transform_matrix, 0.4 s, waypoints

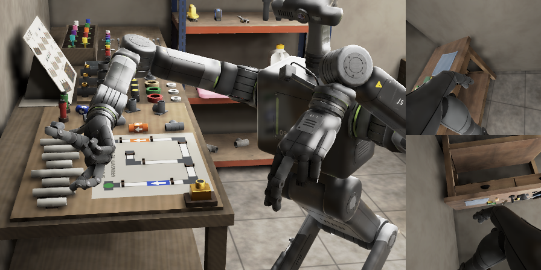R 733 -122 1125, 94 21 25, 3 70 -71, 96, tips 15 -12 123, 23 106 124, 6 106 125, -10 40 66, -22 39 60. L 544 265 1132, 0 0 -100, -100 0 0, 96, tips 15 12 123, 23 -106 124, 6 -106 125, -10 -40 66, -22 -39 60. Base. Camera 1272 697 1571, -70 -61 -38, -67 75 2
right matrix: 0.325 0.033 0.945 0.733 -0.680 0.703 0.209 -0.122 -0.657 -0.710 0.251 1.125; gripper: 0.096; thumb: 0.015 -0.012 0.123; index: 0.023 0.106 0.124; middle: 0.006 0.106 0.125; ring: -0.010 0.040 0.066; little: -0.022 0.039 0.060
left matrix: 0.000 -1.000 -0.002 0.544 -1.000 0.000 -0.002 0.265 0.002 0.002 -1.000 1.132; gripper: 0.096; thumb: 0.015 0.012 0.123; index: 0.023 -0.106 0.124; middle: 0.006 -0.106 0.125; ring: -0.010 -0.040 0.066; little: -0.022 -0.039 0.060
base: 0.000 0.000 0.000

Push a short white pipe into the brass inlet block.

right matrix: -0.331 -0.027 0.943 0.728 -0.370 0.923 -0.103 -0.184 -0.868 -0.383 -0.316 1.062; little: -0.021 0.038 0.060
left matrix: 0.000 -1.000 -0.001 0.544 -1.000 0.000 -0.001 0.265 0.001 0.001 -1.000 1.131; little: -0.021 -0.038 0.060
